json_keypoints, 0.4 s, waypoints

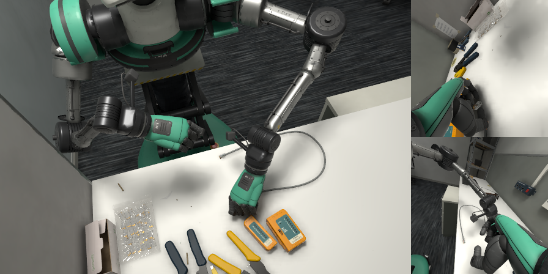R 419 18 170, -24 27 -93, 46 87 14, 14, tips 17 26 107, 17 67 108, 6 43 74, -10 40 66, -22 39 60. L 586 129 -4, 22 14 -97, -56 83 0, 12, tips 17 -28 106, 18 -66 106, 6 -43 74, -10 -40 66, -21 -39 60. Camera 842 19 791, -54 6 -84, 24 97 -9
{"right": {"points": [447.6, -14.7, 282.1, 411.3, 3.4, 167.8, 427.1, 33.1, 172.6], "thumb": [17.0, 26.4, 106.5], "index": [17.4, 67.4, 107.5], "middle": [5.9, 43.4, 74.3], "ring": [-9.8, 40.2, 66.5], "little": [-21.5, 39.2, 60.1]}, "left": {"points": [559.9, 112.3, 112.1, 576.9, 142.3, -3.9, 594.7, 116.0, -3.8], "thumb": [17.3, -27.6, 105.8], "index": [17.6, -65.6, 106.4], "middle": [6.1, -43.3, 74.0], "ring": [-9.8, -40.2, 66.1], "little": [-21.3, -39.2, 59.8]}}

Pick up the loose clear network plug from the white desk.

{"right": {"points": [449.7, -14.9, 282.0, 413.2, 3.0, 167.8, 429.1, 32.9, 172.5], "thumb": [17.0, 26.1, 105.8], "index": [16.7, 67.3, 107.6], "middle": [5.8, 43.7, 73.5], "ring": [-9.8, 40.5, 65.6], "little": [-20.7, 39.5, 59.3]}, "left": {"points": [564.1, 111.6, 111.4, 580.3, 142.6, -4.6, 598.5, 115.6, -4.7], "thumb": [16.8, -26.9, 106.1], "index": [16.6, -67.6, 109.4], "middle": [6.1, -43.3, 74.2], "ring": [-9.9, -40.2, 66.5], "little": [-21.0, -39.2, 60.0]}}
